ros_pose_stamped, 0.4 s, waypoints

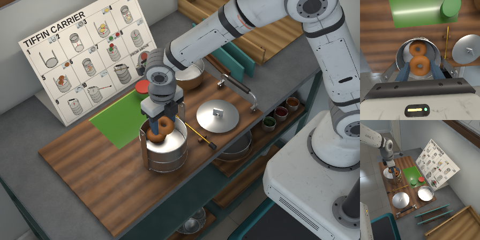R 430 326 157, 1 0 -100, -2 -100 0, 52. Base. Camera -125 806 1105, 44 -43 -79, -70 -71 0
pose: {position: {x: 0.4295, y: 0.3256, z: 0.1570}, orientation: {x: 1.000, y: -0.010, z: 0.004, w: 0.000}}
gripper: {position: 0.0523}
base: {forward: 0.0000, left: 0.0000, turn_left: 0.000}

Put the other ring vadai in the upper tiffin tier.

pose: {position: {x: 0.3943, y: 0.3307, z: 0.1554}, orientation: {x: 1.000, y: -0.010, z: 0.001, w: 0.000}}
gripper: {position: 0.0521}
base: {forward: 0.0001, left: 0.0000, turn_left: 0.000}
